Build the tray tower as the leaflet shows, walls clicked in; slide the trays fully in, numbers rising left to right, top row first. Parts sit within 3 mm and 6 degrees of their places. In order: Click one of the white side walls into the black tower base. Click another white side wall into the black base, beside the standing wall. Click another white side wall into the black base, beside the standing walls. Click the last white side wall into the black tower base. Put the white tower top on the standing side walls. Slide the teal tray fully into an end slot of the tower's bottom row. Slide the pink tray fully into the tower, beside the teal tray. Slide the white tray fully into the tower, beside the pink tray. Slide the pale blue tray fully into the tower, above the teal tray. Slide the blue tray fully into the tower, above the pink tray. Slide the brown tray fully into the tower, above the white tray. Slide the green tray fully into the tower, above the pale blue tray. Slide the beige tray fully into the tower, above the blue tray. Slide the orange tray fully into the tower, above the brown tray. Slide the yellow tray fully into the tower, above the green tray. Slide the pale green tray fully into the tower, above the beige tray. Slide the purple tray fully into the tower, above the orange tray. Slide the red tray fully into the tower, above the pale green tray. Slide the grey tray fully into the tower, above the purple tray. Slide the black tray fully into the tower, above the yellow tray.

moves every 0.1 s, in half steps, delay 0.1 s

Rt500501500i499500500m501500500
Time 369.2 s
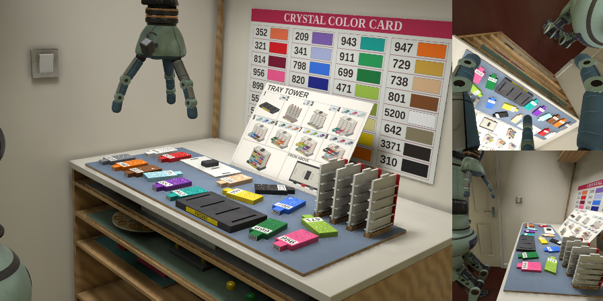C515 R473550514499600501422499563142t500418647i571541647m429541647e386478514

R499506508500504500500t500512500i490494500m510494500
R499516520500510500500
R499532540500522500500t500510499i491495499m509495499
R496550562500532500500t500507499i491495499m509495499
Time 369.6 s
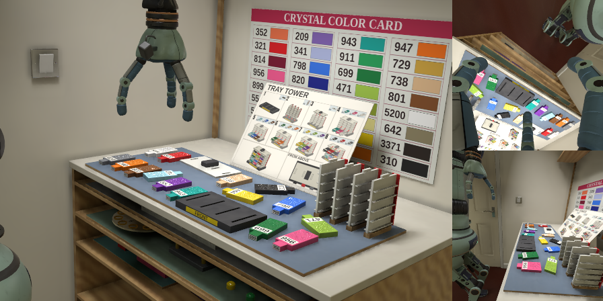C515 R473553517499600500426499567125t500429647i561535647m439535647e386478514

R495564580500540500500t500506500i490495500m510495500
R493574594502548498500t500505500i490494500m510494500
R493576600502552498500t500506500i489494500m511494500
R492578602502554500500t500507500i490494500m510494500
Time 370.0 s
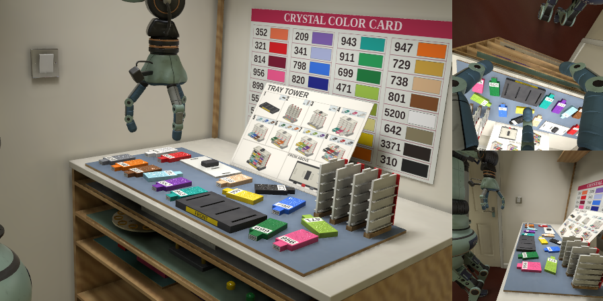C515 R471567535499600500451500587103t500437647i550529647m450529647e390479514

R492580602502552500500t500508500i490494500m510494500
R494580602502552498500t500509500i490494500m510494500
R495578600504552499500t500509500i490494500m510494500
R493578600504552499500t500509500i490494500m510494500
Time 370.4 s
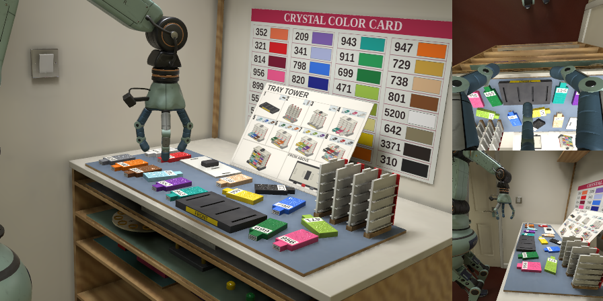C515 R470584557500600499489501599078t500447646i538522647m462522647e400481519

R493578600502552500500t500511500i490494500m510494500
R492580602502552500500t500512500i489494500m511494500
R493580598502552498500t500512500i495498500m504497500
R493578594504550499500t500512500i495497500m504497500
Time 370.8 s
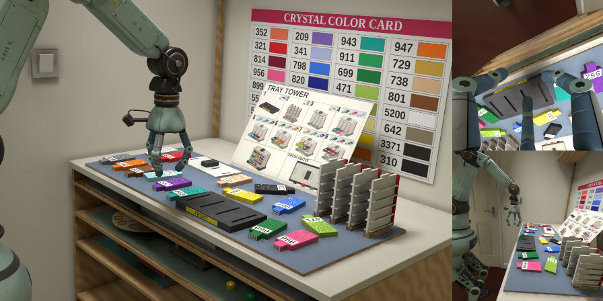C515 R468602579499600499528502596050t500461647i526515647m474515647e413487532

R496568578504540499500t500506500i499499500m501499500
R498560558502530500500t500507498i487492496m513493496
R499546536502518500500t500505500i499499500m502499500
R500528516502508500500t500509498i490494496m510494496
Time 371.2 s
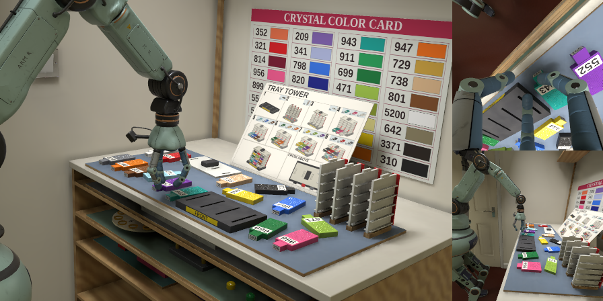C515 R467616594499600499553501584033t500471646i519511645m481511645e421496545

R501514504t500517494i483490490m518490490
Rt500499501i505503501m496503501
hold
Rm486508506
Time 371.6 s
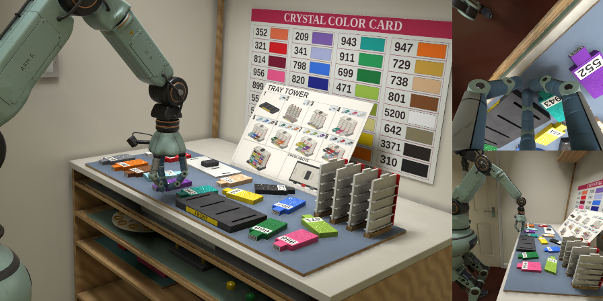C515 R468619595500600499555501583018t500480644i513508643m487508643e422499548

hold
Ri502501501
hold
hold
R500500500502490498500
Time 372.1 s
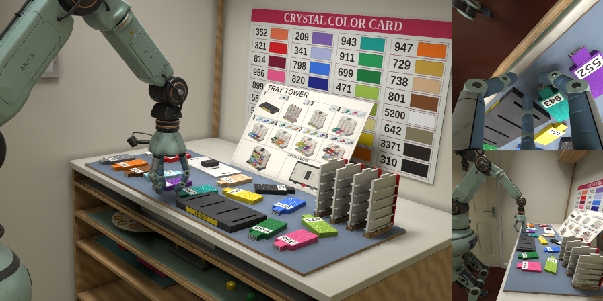C515 R468619595500600500555501583037t500473647i523513647m477513646e422499548

R502498502502476498500
R505496505502458498500
R509496507504440499500
R511494508506428497500
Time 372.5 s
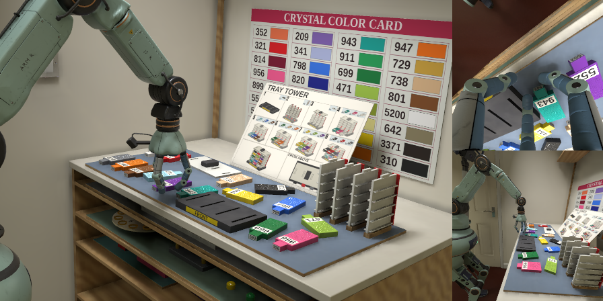C515 R468619596500600502534498594037t500473647i523513647m477513646e422498547

R509492507507424495500
R509492509505420495500
R509494509505420493500
R511494510505418491500
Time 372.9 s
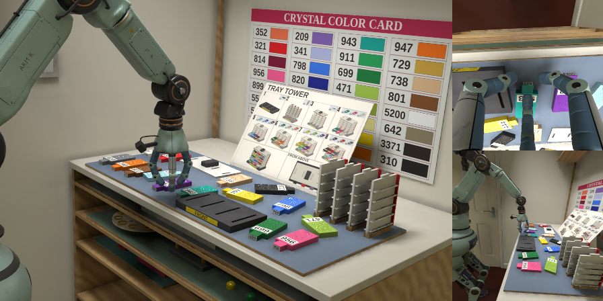C515 R471617598501600507476493597037t500473647i523513647m477513646e422498546

R511492508505420491500
R509494507503422490500
R509498507503426490500
R507506507503440490500
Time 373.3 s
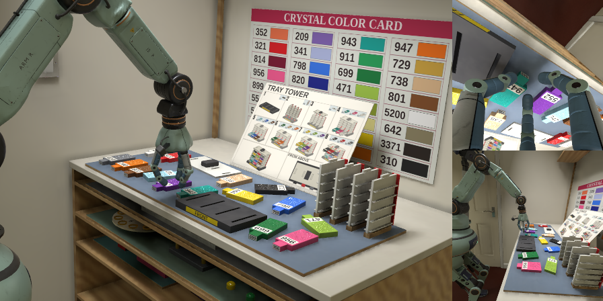C515 R473616600502599512425494566037t500473647i523513647m477513646e423498545

R505514505503458492500
R504518503503476496500
R502516502500490498500
R500508500
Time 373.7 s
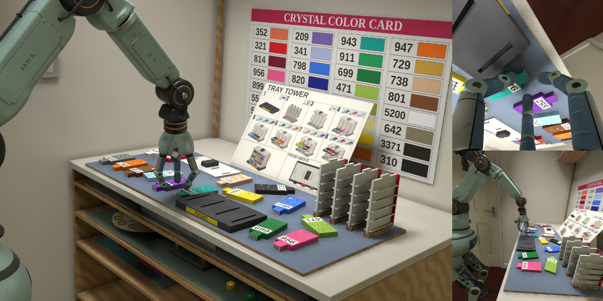C515 R474619601503599515410496543037t500473647i523513647m477513646e424499546

hold
hold
hold
R500508500
R498518502500502502500
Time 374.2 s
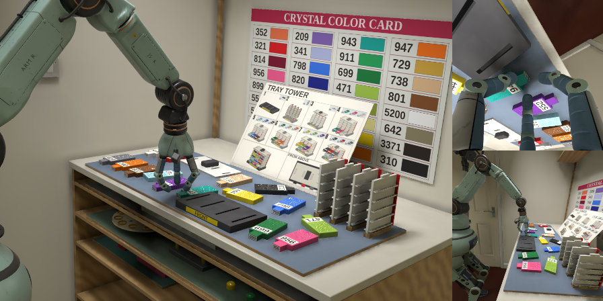C515 R474619601503599515410497542037t500473647i523513647m477513646e424499546

R496524503
R496524503
R493516509
R487508518
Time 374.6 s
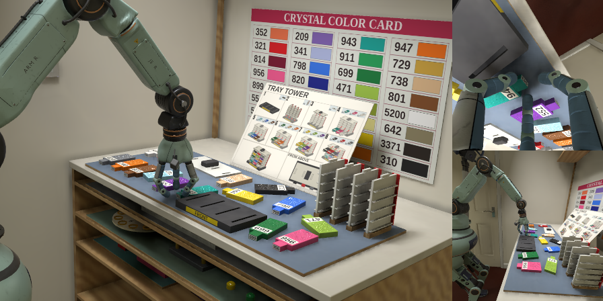C515 R473624601502599514410496543037t500473647i523513647m477513646e426501548

R485502524
R485498524
R488486517
R493474509
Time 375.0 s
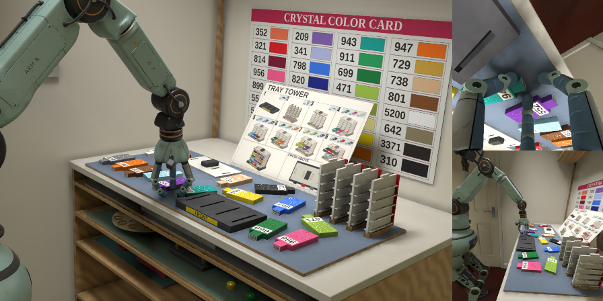C515 R470625606503599514410496543037t500473647i523513647m477513646e425502551

R496472503
R498478502
R500488500
R502496500
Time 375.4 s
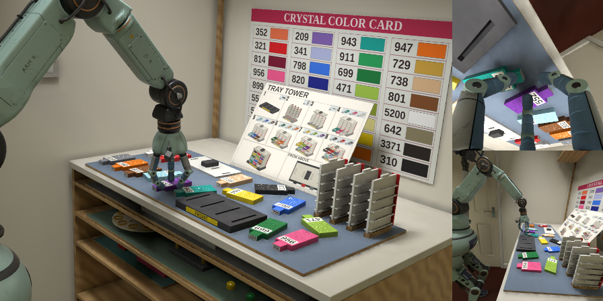C515 R469619607503599514410496543037t500473647i523513647m477513646e423500549

hold
R500500500
R502500498t500501500
R513494494500502500500t500507498i492495497m508496497
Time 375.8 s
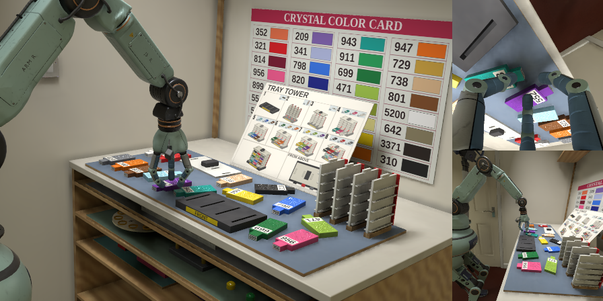C515 R469619607502599514410496543037t500473647i523513647m477513646e423500549

R530486484t500503500i497499500m502499500
R556472471502504498500t500508497i490494496m510494496
R578462458503508496500t500499501i502501501m498501501
R595454450503510496500
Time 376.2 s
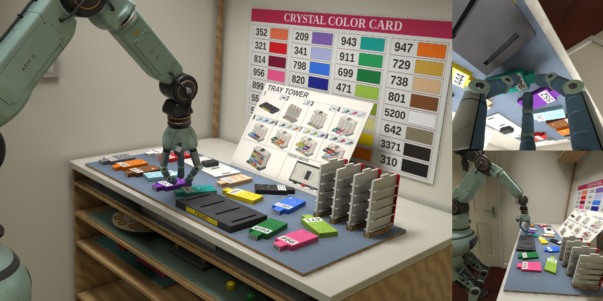C515 R479614602504599515411496546022t500480645i516509644m484510644e424499547

R602450447503510496500
R608448444503510494500i502501501m498501501
R606448446501508494500
R608448444501508496500
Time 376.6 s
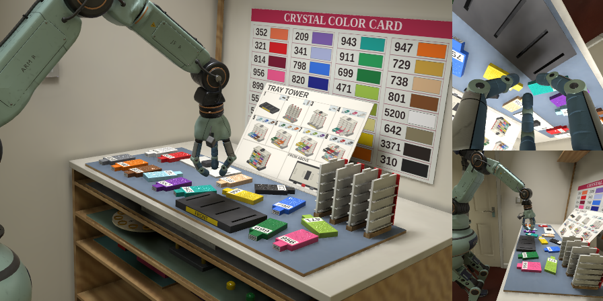C515 R501603590508598517415498552031t500477647i520512646m480512646e430499540

R606450446503510496500
R608448444503510494500
R604450447503510494500
R597452450503510494500
